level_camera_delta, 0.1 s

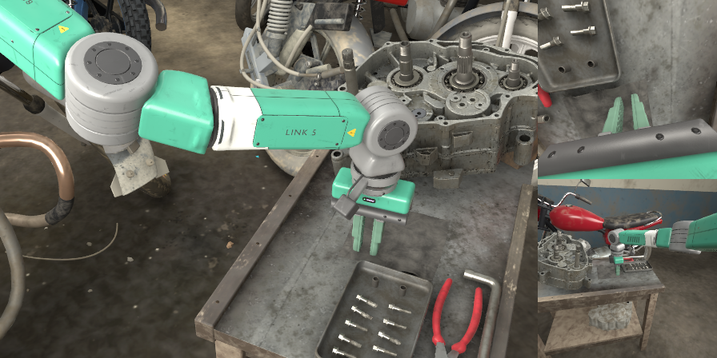R 154 633 659, 1 100 -1, -93 2 37, 15. Base. Camera 1307, 0 61 79, 100 0 0

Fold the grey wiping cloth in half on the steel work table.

R479503508500500500540 B500500500
